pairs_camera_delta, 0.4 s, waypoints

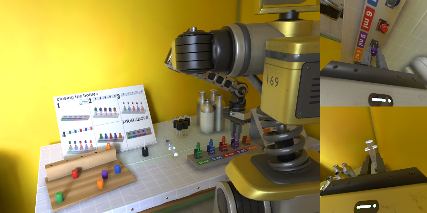R 546 -146 1149, -11 -29 95, 99 -7 9, 15. L 325 126 1051, 5 95 31, -52 -25 82, 15. Base. Camera 1293, -4 -95 -31

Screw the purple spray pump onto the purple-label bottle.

R: position x=+0 y=+0 z=+0 grip=-15 | L: position x=+1 y=+1 z=+1 rotation rx=+2.2 ry=+48.1 rz=+16.0 grip=-6 | base forward=+0 left=+0 turn_left=+0.0
